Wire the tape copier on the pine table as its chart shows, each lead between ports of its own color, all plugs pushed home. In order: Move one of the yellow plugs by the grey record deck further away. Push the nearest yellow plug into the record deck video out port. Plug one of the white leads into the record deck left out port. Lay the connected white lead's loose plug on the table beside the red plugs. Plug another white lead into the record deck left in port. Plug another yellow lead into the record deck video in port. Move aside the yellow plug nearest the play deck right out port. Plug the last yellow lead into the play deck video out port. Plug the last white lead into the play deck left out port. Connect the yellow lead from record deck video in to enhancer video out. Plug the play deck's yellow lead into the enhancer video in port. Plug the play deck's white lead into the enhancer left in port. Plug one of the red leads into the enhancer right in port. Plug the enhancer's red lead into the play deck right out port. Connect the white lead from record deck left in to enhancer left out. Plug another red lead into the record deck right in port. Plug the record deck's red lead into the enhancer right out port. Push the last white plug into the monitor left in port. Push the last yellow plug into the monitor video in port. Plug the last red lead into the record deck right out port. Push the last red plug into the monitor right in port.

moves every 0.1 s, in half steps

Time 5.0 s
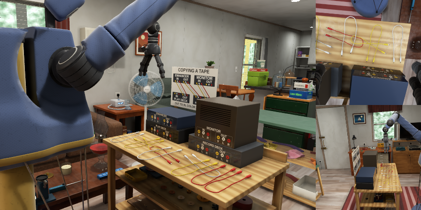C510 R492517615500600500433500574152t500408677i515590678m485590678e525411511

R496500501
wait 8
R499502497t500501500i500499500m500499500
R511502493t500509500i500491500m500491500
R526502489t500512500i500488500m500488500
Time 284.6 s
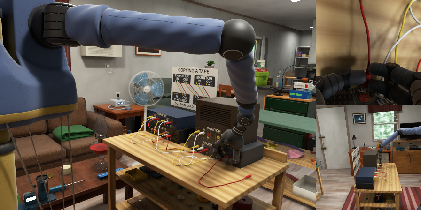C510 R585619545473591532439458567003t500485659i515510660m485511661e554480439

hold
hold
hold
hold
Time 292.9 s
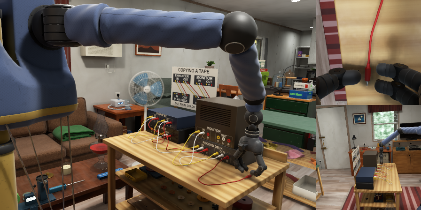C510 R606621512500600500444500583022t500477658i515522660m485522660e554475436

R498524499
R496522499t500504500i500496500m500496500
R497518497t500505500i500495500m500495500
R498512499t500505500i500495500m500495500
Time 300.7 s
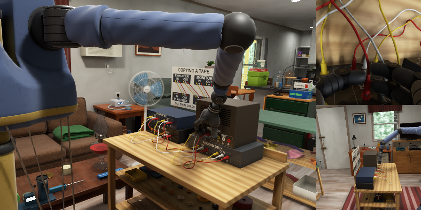C510 R565598573483590540439459568006t500484659i515510661m485515660e555475441

Ri500494500
hold
Rt500501499i500497499
Rt500505497i500497497m500496498
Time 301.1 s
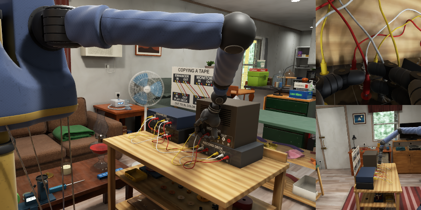C510 R565598573483590540439459568005t500483659i515507661m485515660e555475441

Rt500509495i500494495m500493497
Rt500513493i500491494m500491496
Rt500509496i500494497m500494498
Rt500505498i500496499m500496499
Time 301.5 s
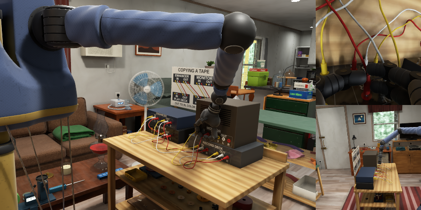C510 R565598573483590540439459568001t500486658i515505659m485513659e555475441

R497500501t500505497
Rt500507496i500494497m500494497
R501498504t500509495i500493496m500493496
R506496508t500510494i500492495m500492496
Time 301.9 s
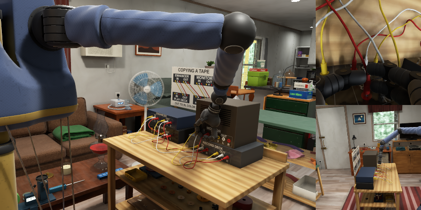C510 R565598573483590540439459568001t500486658i515506660m485513660e555475441

R511496512t500511494i500491495m500491496
R514496515t500512493i500491495m500490495
R514496515t500513493
Ri500491495m500490495
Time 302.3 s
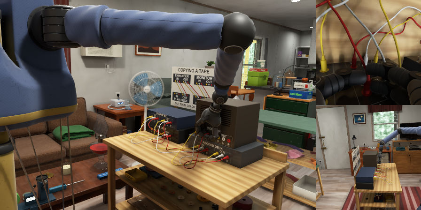C510 R566598574483590540440459568000t500486658i515505659m485513660e555475443

hold
R508498509
Rm500489495
R505498506
R497498501
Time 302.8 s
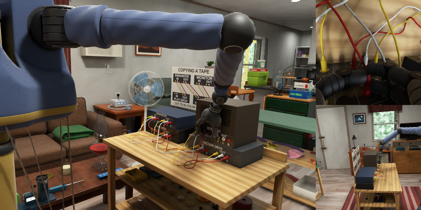C510 R566598574484590540440459568000t500486658i515505659m485513660e555475442

R496498499t500511494i500493496m500491496
R496498499t500503497i500502498m500498498
Rt500494500i500512500m500506500
Rt500491501i500515501m500508500
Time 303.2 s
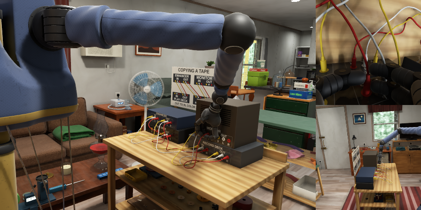C510 R566598574483590540439459568009t500483658i515512659m485516659e555475442

R496498499t500491501i500514501m500509501
Rt500495501i500508501m500505501
Rt500499500i500502500m500501500
hold
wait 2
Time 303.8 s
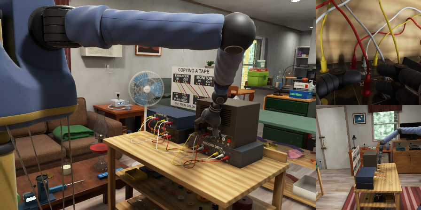C510 R566598574483590540439459568022t500477659i515522660m485521660e555475441

R492490491
R488474479e497484476
R477454468
R462434459
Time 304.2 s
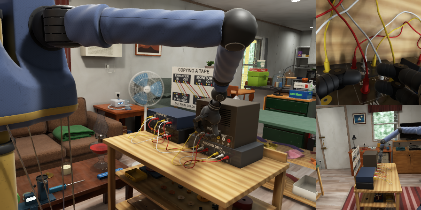C510 R564592570484590540439459568022t500477659i515522660m485521660e554473436

R447426456497500501500
R434424463494498498500
R422432474489498496500t500492500i500508500m500508500
R409442484483496495500t500485503i500516505m500517505e502470507
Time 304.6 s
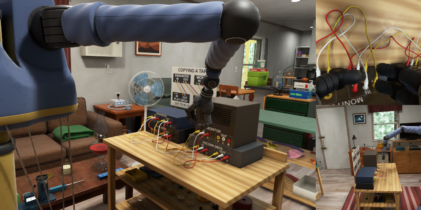C510 R551577562486592537438462569025t500475659i515523660m485523660e551469425

R400450492477496493500t500483511i500523518m500523518e511464539
R396454497474498490500t500478517i500520516m500520516e517460560
R394458499474498490500e518456577
R392460496473496492500i500505503m500505503e517450593
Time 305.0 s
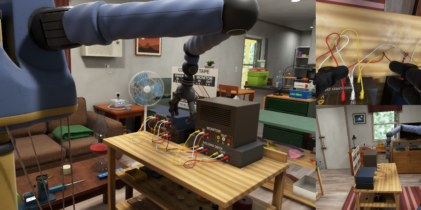C510 R533568560491597524436476573072t500453673i515547677m485547677e553461436

R394460497473498492500
R398460498474498490500
R411468498476498490500e505444612
R433476500481500494500e496436593
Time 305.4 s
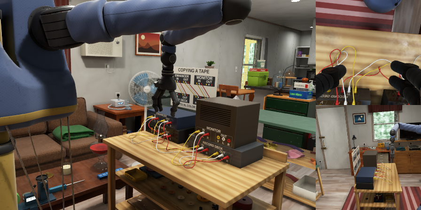C510 R512559558498600507433493574080t500448677i515550678m485550678e556450459

R458484500488500498500e491444558
R480492498494500500500e493470523
Re497492501
hold
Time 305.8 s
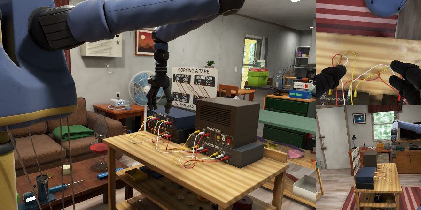C510 R505556558500600500434500575080t500448676i515550678m485550678e555443467

R497502501
hold
hold
R493502502
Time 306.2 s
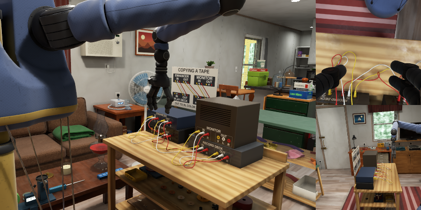C510 R505556558500600500433500575080t500448676i515550678m485550678e555443468

hold
hold
R497500501
hold
hold
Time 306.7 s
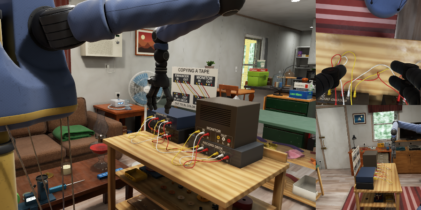C510 R504557558500600500433500575080t500448676i515550678m485550678e555443468

hold
hold
hold
hold
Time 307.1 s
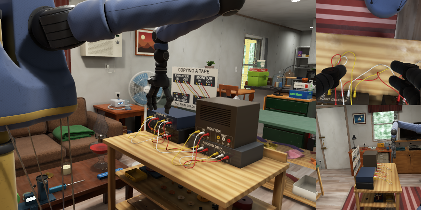C510 R504557558500600500433500575080t500448676i515550678m485550678e555443468

hold
hold
hold
hold
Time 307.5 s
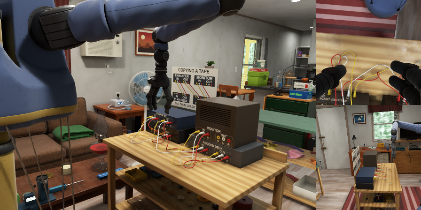C510 R504557558500600500433500575080t500448676i515550678m485550678e555443468

done
